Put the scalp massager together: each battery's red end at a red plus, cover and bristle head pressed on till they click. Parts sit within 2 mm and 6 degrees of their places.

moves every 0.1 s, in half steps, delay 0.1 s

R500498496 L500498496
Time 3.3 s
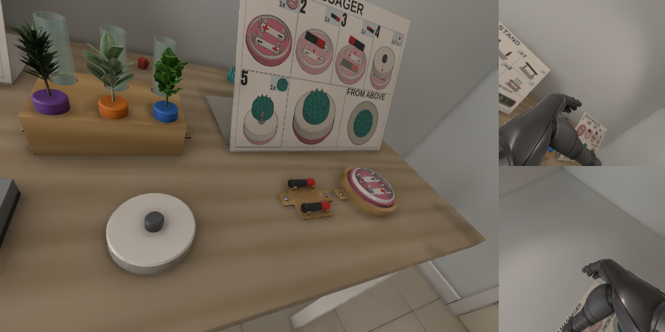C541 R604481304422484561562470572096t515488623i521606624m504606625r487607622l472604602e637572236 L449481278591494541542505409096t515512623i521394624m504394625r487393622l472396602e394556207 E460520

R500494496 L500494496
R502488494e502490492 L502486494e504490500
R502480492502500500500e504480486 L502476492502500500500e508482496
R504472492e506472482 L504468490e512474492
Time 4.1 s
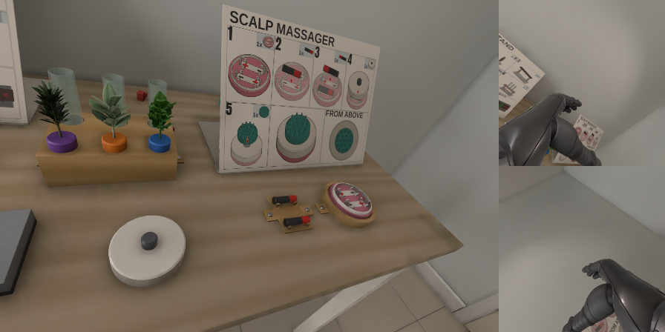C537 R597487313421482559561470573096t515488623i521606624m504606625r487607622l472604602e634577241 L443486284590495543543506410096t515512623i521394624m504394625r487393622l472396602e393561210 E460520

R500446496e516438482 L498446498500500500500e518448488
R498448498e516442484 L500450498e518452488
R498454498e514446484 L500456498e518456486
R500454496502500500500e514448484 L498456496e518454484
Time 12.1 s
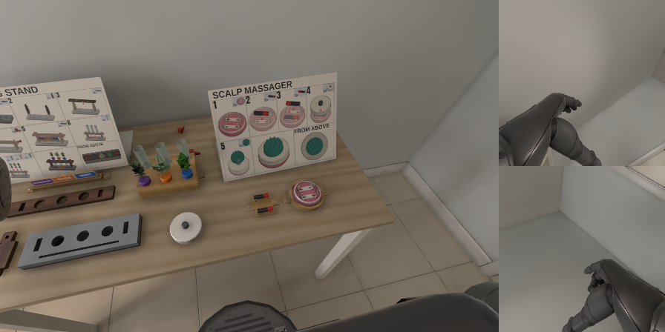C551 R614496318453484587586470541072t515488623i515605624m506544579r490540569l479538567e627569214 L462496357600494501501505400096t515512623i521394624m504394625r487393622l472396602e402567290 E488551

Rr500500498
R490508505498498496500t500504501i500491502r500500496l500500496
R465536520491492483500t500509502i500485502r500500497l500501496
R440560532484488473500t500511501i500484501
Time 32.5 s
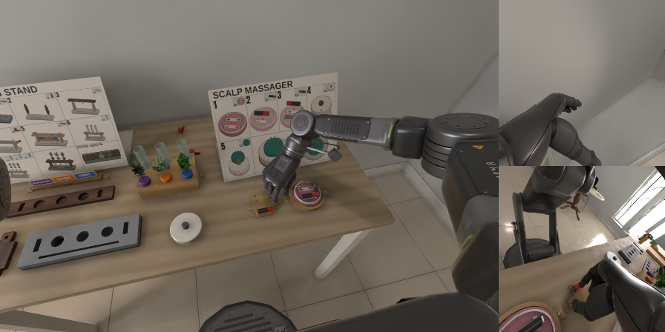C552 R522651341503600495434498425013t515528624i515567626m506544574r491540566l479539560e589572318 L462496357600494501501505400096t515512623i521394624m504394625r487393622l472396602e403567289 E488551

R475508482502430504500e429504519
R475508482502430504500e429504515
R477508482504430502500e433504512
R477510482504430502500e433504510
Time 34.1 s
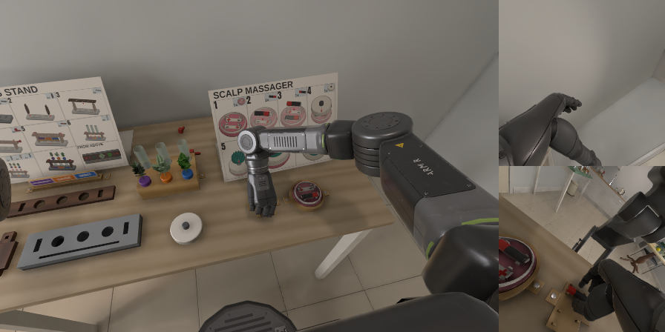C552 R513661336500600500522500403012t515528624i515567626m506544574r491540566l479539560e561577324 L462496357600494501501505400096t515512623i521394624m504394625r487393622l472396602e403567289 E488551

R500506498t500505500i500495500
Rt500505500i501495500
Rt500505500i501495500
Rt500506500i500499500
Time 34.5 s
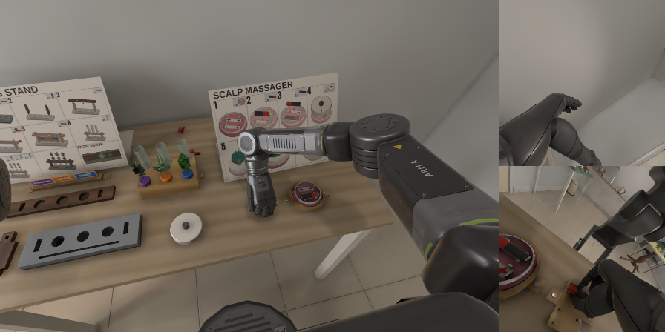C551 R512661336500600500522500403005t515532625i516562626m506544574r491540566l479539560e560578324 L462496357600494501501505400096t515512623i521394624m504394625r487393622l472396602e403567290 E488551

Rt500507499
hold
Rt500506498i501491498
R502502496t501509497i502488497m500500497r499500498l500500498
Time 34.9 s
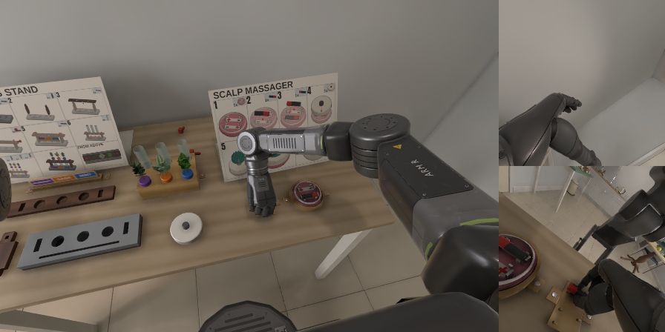C552 R512661336500600500522500403003t515535625i515562626m506544574r491540566l479539560e560578324 L462496357600494501501505400096t515512623i521394624m504394625r487393622l472396602e403567290 E488551

R502498496r499500497
R502490498m500500497l500500497
R502482498t501510497i502489497m500500497r500500497
R502476498t501512496i502488496m500500497r500500497l501500498
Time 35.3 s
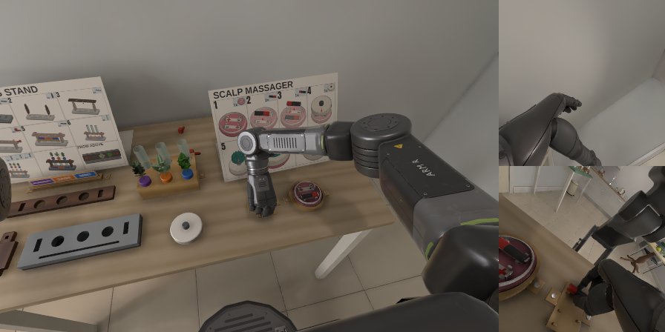C552 R513660336500600500522500403001t515535625i516560626m507544570r490540562l479539557e561577324 L462496357600494501501505400096t515512623i521394624m504394625r487393622l472396602e403567289 E488551

R502472498t501513496i502487496m500500497l501501498
R500478498m500500497r500501497l501501498
R500488498
Ri501487495m500500497r500501497l500500498
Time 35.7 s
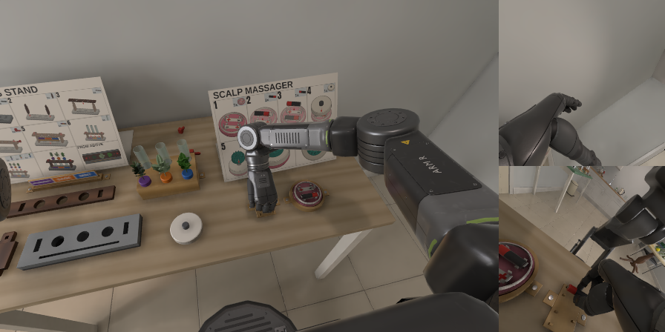C552 R513656336500600500522500403001t515536625i517559626m507544567r490541560l479540554e562576324 L462496357600494501501505400096t515512623i521394624m504394625r487393622l472396602e403567290 E488551

hold
Rm500500497r500501498l500500498
hold
R502496500500506500500
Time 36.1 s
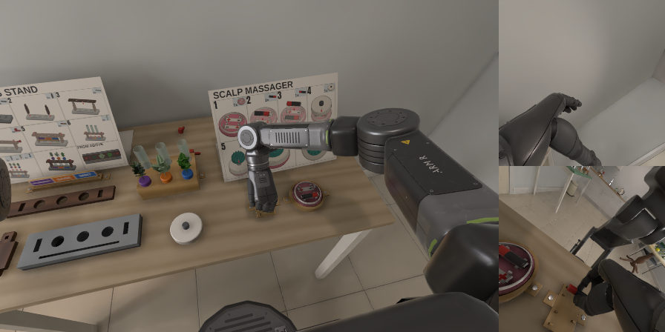C552 R513656336500600500522500403001t515536625i516559626m507544564r490541557l479540552e562576324 L462496357600494501501505400096t515512623i521394624m504394625r487393622l472396602e403567289 E488551

R508486503500524500500m500501499r500501499l500501499e518490503
R516480507498542498500
R523480512498558496500
R525486514498564496500
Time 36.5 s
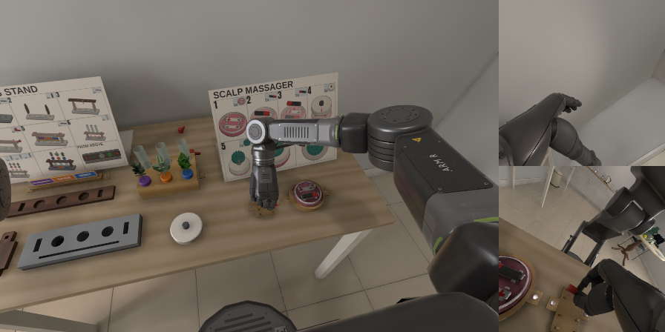C552 R515653337502600499494499400001t515536625i516559626m507545563r490542556l478541551e570574324 L462496357600494501501505400096t515512623i521394624m504394625r487393622l472396602e403567289 E488551

R525490514498566496500e559496490
R523490514498568496500e561494488
R523490512498568496500e563492484
R523490512498568498500e565494480
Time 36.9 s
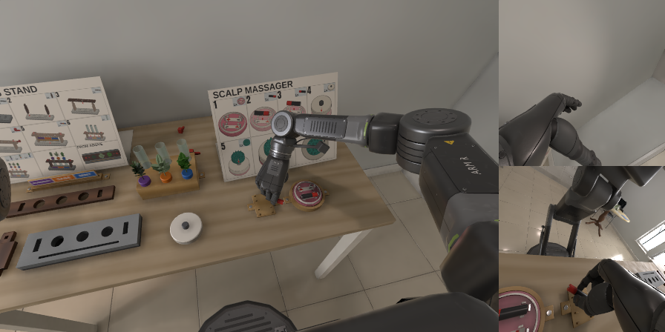C552 R521651340504600496447498415001t515536625i516559626m507545563r490542556l478541551e582573320 L462496357600494501501505400096t515512623i521394624m504394625r487393622l472396602e403567289 E488551

R523490514498568498500e564492478
R523492514498566498500e562490476
R525492514496566498500
R525492514496566498500
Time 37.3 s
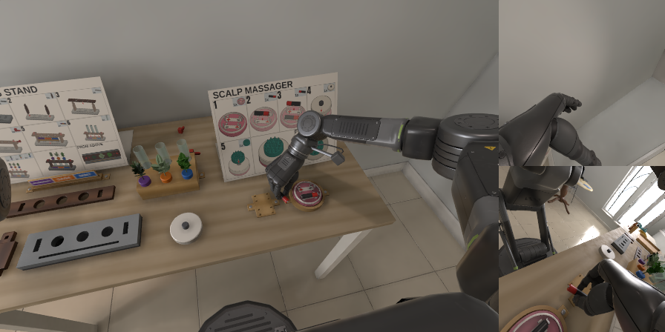C552 R525650343503600493416498446001t515536625i516559626m507545563r490542556l478541551e592571316 L462496357600494501501505400096t515512623i521394624m504394625r487393622l472396602e402567289 E488551

R523494514498566498500
R523496512498566498500
R523496512496568500500e548480471
R525498512496568500500
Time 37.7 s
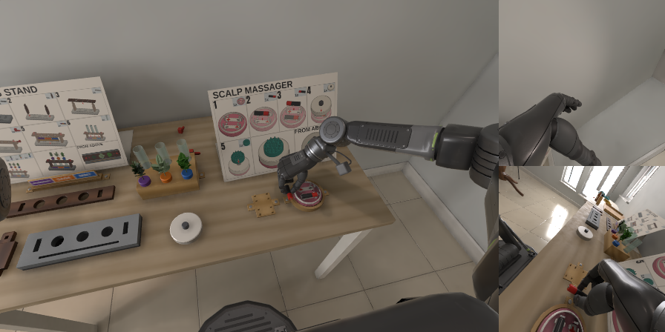C552 R531649346499599489400499499001t515536625i516559626m507545563r490542556l478541551e606568307 L462496357600494501501505400096t515512623i521394624m504394625r487393622l472396602e402567290 E488551

R523496514496566502500
R523498512496566502500
R523500512496566502500
R523500512496562500500e517470489
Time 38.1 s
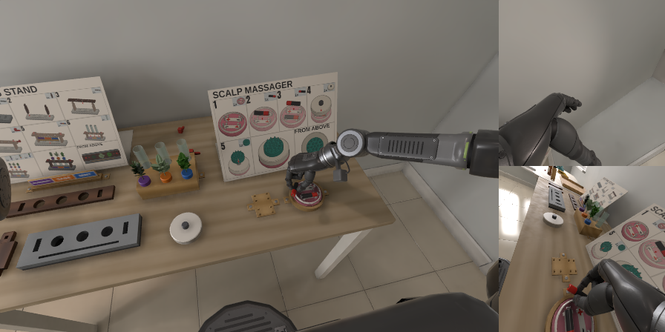C552 R536649349492599488412499547001t515536625i516559626m507545563r490542556l478541551e613563302 L462496357600494501501505400096t515512623i521394624m504394625r487393622l472396602e402567290 E488551

R519500509496556500500
R516500507498552502500e515490487
R516502505496550502500e522522473
R520500507496556502500e527544462
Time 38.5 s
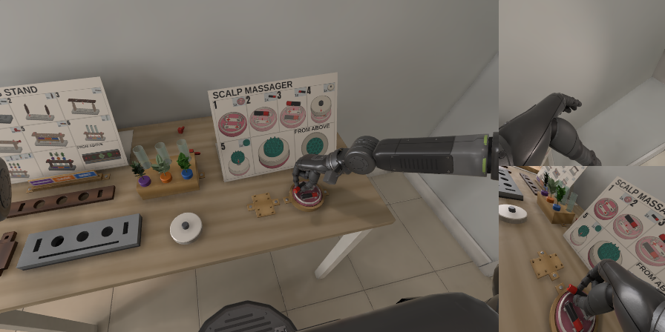C552 R540650351487599489433499574001t515536625i516559626m507545563r490542556l478541551e616560300 L462496357600494501501505400096t515512623i521394624m504394625r487393622l472396602e403567290 E488551

R523500512498562502500e520544465
R525502514498566502500
R521498513498562502500
R511496509500538502500
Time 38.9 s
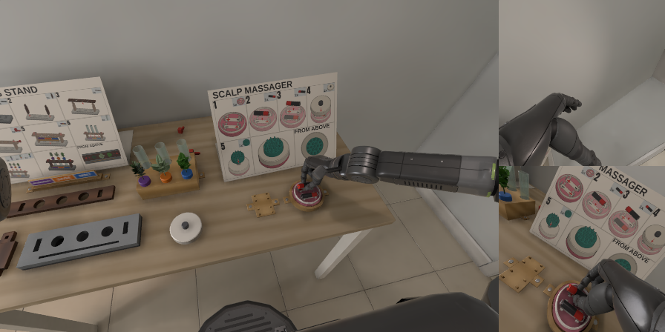C551 R545650354481598494477501597001t515536625i516559626m507545563r490542556l478541551e620570292 L462496357600495501501505400096t515512623i521394624m504394625r487393622l472396602e402567290 E488551

R502498502500514500500
hold
hold
R498502498502498496500
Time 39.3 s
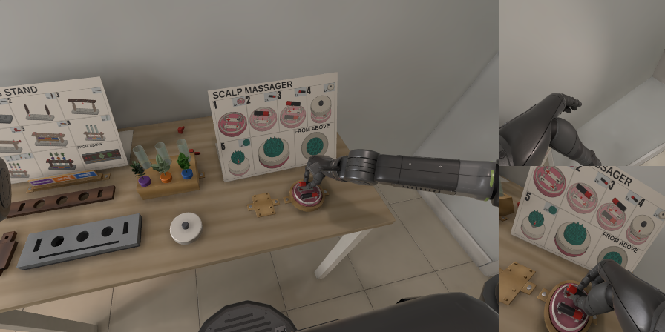C552 R546651354480598495483501599001t515536625i516559626m507545563r490542556l478541551e620570292 L462496357600494501501505400096t515512623i521394624m504394625r487393622l472396602e402567290 E488551

R496508498503498492500
R498514498503498492500
R500514498
R502510498500500498500
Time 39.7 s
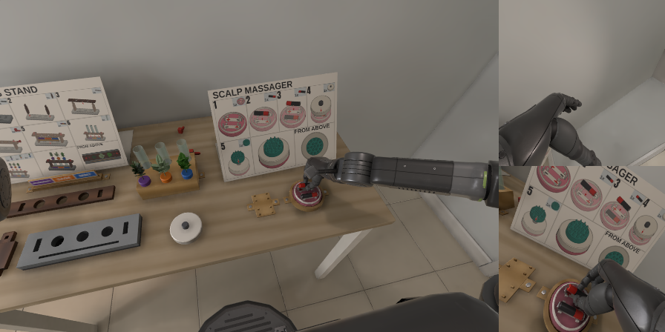C552 R546653354485599496482501598001t515536625i516559626m507545563r490542556l478541551e618572293 L462496357600494501501505400096t515512623i521394624m504394625r487393622l472396602e402567290 E488551

R500506498500500496500
R498504498503500488500
R496502498505500482500
R494502498507500480500
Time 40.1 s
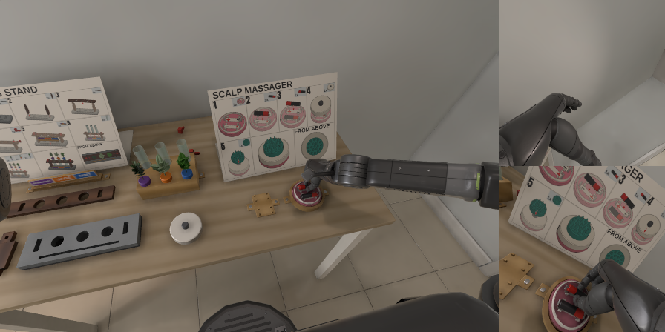C551 R546655354490599497482501598001t515536625i516559626m507545563r490542556l478541551e617573294 L462496357600494501501505400096t515512623i521394624m504394625r487393622l472396602e402567290 E488551

R494502498505500480500t501510497i501491497
R496502496503500486500t500503499i500497499
R498500498503500492500t500499500i500501500
Rt500499500i500501500
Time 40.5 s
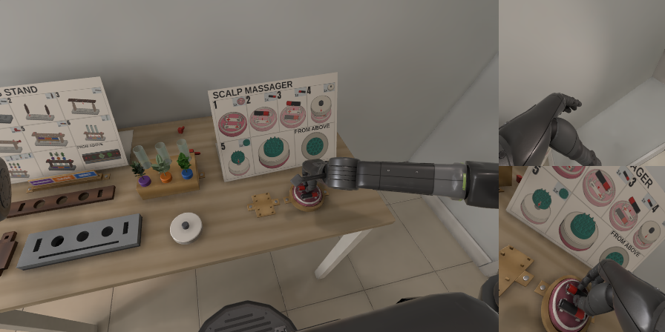C552 R546656354502600500482501598003t515535625i515560626m507545563r490542556l478541551e614575297 L462496357600494501501505400096t515512623i521394624m504394625r487393622l472396602e403567290 E488551

R498498498t500498500i500502500
Rt500498500
Rt500496500i499504500
hold
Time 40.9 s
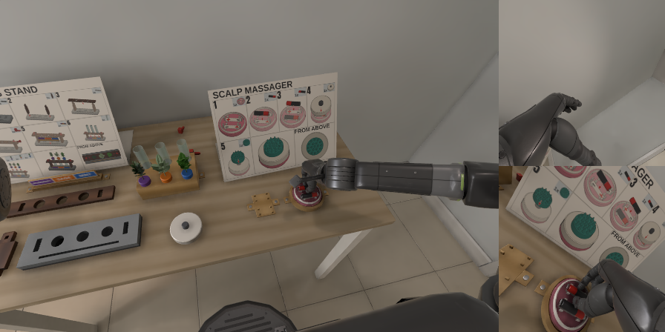C551 R546656354503600500482501598006t515533625i515562626m507545563r490542556l478541551e614575297 L462496357600494501501505400096t515512623i521394624m504394625r487393622l472396602e402567290 E488551

hold
R492476493500498502500t501496500i500503500m500500502r500499501l500499501
R479458489498498504500t501492500i500507500r500497503l501498503
R451464477495494510500t500493500i500504500m500499507r500498506l501498505e489492513
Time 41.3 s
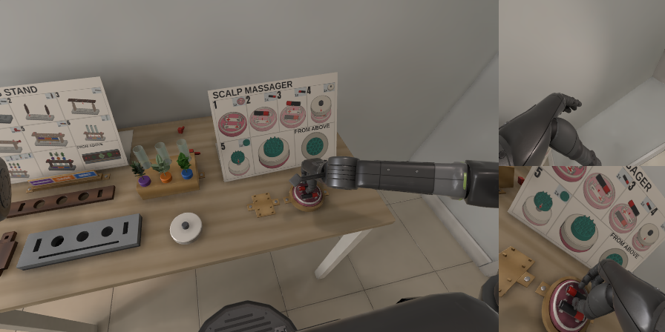C552 R545653354502600500481501598011t515529625i515566626m507545564r490542557l478541552e614575297 L462496357600494501501505400096t515512623i521394624m504394625r487393622l472396602e402567290 E488551

R420480465495490516500t500497500m500497506e477506520
R404488460493490518500m500498505r500500503e468518524
R399490457491490517500t500501500m500499504r500500502l500500502e462524526
R401492457491488519500r500500502e458526525
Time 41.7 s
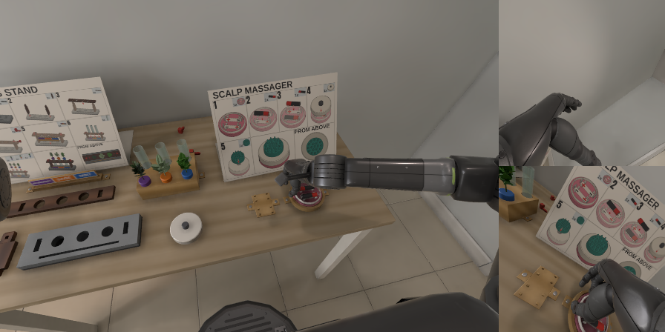C551 R527649348491599495475502597016t515524625i515569626m507542570r490540562l479539556e611576301 L462496357600494501501505400096t515512623i521394624m504394625r487393622l472396602e402567290 E488551

R399492455493488522500i500499500r500500502l500500502e456526523
R399494453493488520500m499501502r500500502l500500502
R399496455491488519500r500500502
R401498457491488519500
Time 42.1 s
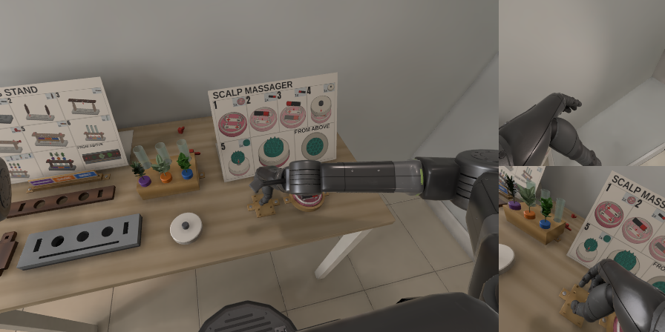C551 R505648339477597489466503594016t516525625i515569626m506543573r490540565l479539559e601581307 L462496357600494501501505400096t515512623i521394624m504394625r487393622l472396602e403567290 E488551

R401500457493488522500e443534516
R401502457493490520500
R401502457491490519500
R401504457491488519500
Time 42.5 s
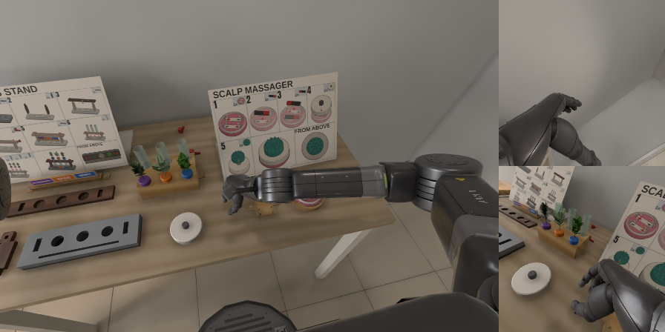C552 R482648331465591481458503591016t516525625i515569626m506543574r490540566l478539559e589589311 L462496357600494501501505400096t515512623i521394624m504394625r487393622l472396602e403567290 E488551

R403506457493488520500e434534502
R401506457493490522500e432534497
R408506460493490520500e434532494
R444504474495494512500
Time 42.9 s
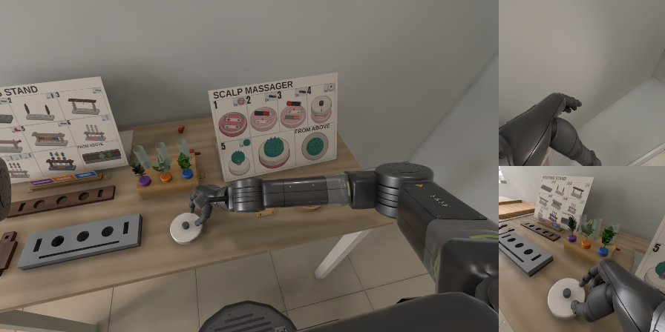C552 R460650323453584472450501586016t516525625i515569626m506543574r490540566l478539559e575597312 L462496357600494501501505400096t515512623i521394624m504394625r487393622l472396602e403567290 E488551

hold
R502498498
hold
hold
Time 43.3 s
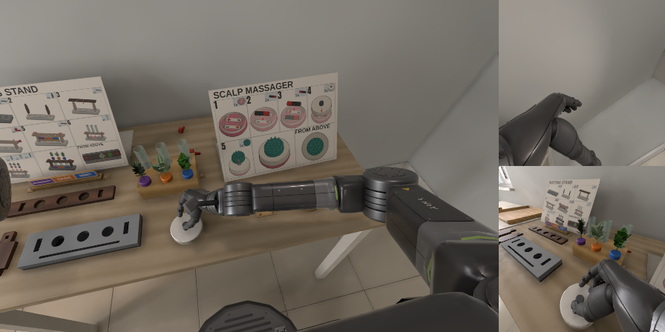C552 R455650321451582470448500586016t516525625i515569626m506543574r490540566l478539559e569600311 L462496357600494501501505400096t515512623i521394624m504394625r487393622l472396602e403567290 E488551

hold
R502498500
R504498502
hold
hold
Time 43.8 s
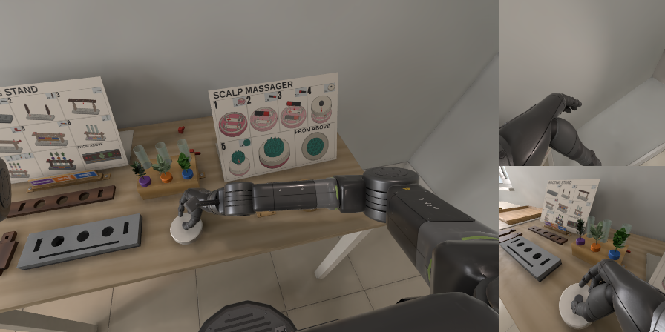C552 R455650322451582470448500586016t516525625i515569626m506543574r490540566l478539559e570600311 L462496357600494501501505400096t515512623i521394624m504394625r487393622l472396602e403567290 E488551

hold
R502510498
R502520498502498500500
R502526498
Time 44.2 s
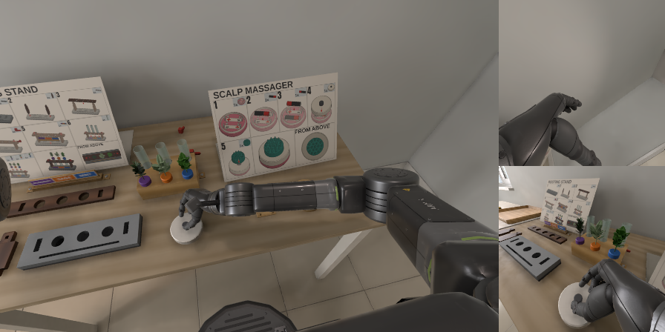C551 R455652322451582470448500586016t516525625i515569626m506543574r490540566l478539559e570600311 L462496357600494501501505400096t515512623i521394624m504394625r487393622l472396602e403567290 E488551

R502526498t499504500i500495500
R502522498t499506500i500493500
R500510498t500506500i501492500
R502502500t500505500i501492500
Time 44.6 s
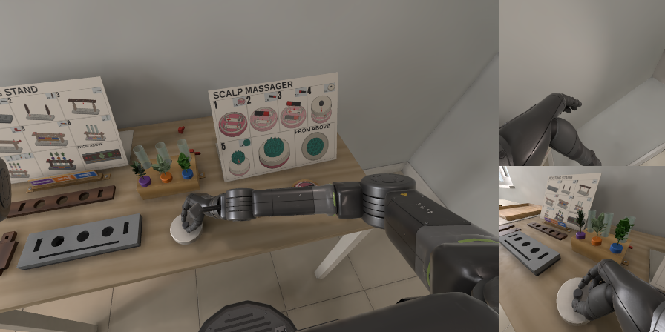C552 R455657322451582470447500585009t515529625i515564626m506543574r490540566l478539559e569602309 L462496357600494501501505400096t515512623i521394624m504394625r487393622l472396602e403567290 E488551

R502502498t500506499i500497499
Rt499503499i500495498
Rt500508498i501490497m500500499r500500499
Rt500512496i502484495m500500497r500500497l501500498
Rt500515495i503482494
R502496498t500515495m500500497r500500497l501501497
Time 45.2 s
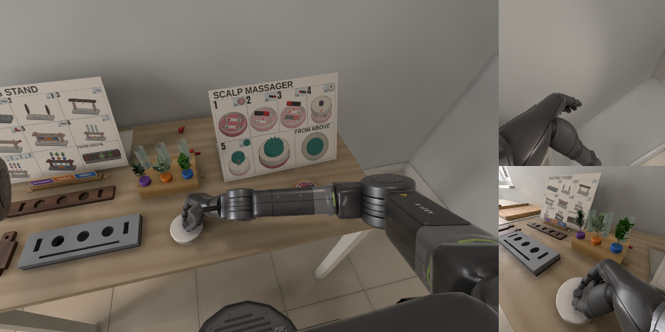C551 R455657322451582470448500585006t516531625i515561626m506543573r490540565l479539559e569602309 L462496357600494501501505400096t515512623i521394624m504394625r487393622l472396602e403567290 E488551

R502476498m500500497r500500497
R506456500500502502500t500513496i502486495m500500497l501500498
R526452508500504502500t501508498i502491497m500500497r500500497l500500498e529476512
R549460515500508500500t501507499i501492498m500500497l500500498e548474507
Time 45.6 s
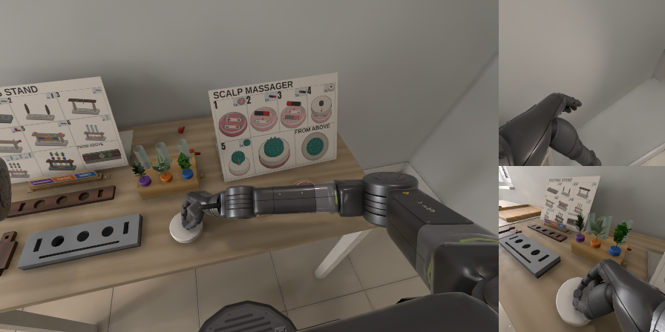C552 R457652322451582471449499586006t515531624i515560626m506544569r491540561l479539555e573600311 L462496357600494501501505400096t515512623i521394624m504394625r487393622l472396602e403567290 E488551

R574474525500512500500t501508498m500500497r499501498l500501498e568478497
R590482530500516500500e583480486
R600486533500518500500t501509497m500501498l500501499e588478478
R598486533500516500500r500502499e586472476
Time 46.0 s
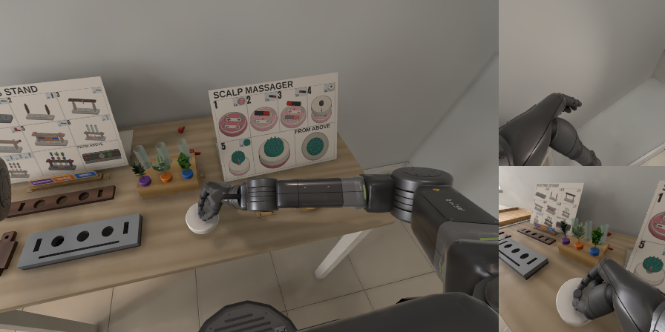C552 R471647327449582475456499590007t515530625i515560626m506544566r490541559l479540553e584596309 L462496357600494501501505400096t515512623i521394624m504394625r487393622l472396602e403567290 E488551

R598490533498516500500t501509498e582468473
R598490535498518500500t501508498e578466469
R598492535500518500500e575464465
R598494533500516500500
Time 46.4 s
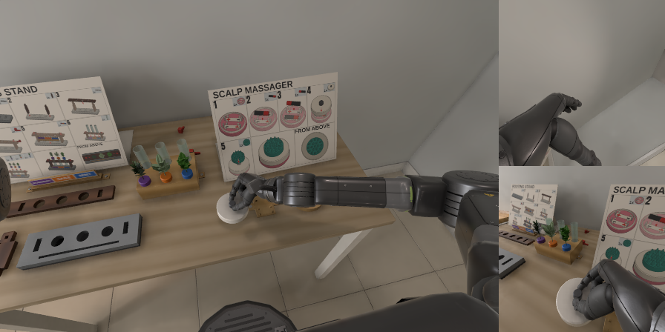C552 R492644333446582482468500595007t515530624i515560626m506545565r490542558l479541553e602590302 L462496357600494501501505400096t515512623i521394624m504394625r487393622l472396602e403567290 E488551

R596494532500516500500
R600498533500518500500
R598500535500518500500
R598502533500516500500
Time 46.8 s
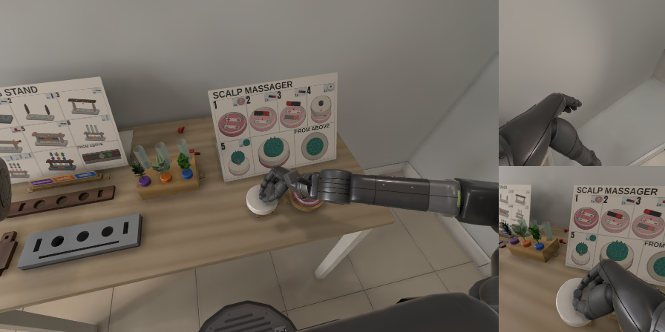C551 R513644340444582489480500598007t515530624i515560626m506545565r490542558l479541553e615582292 L462496357600494501501505400096t515512623i521394624m504394625r487393622l472396602e402567290 E488551

R598502535500516500500
R598504533500518500500
R596504532500518500500
R590504530500516498500
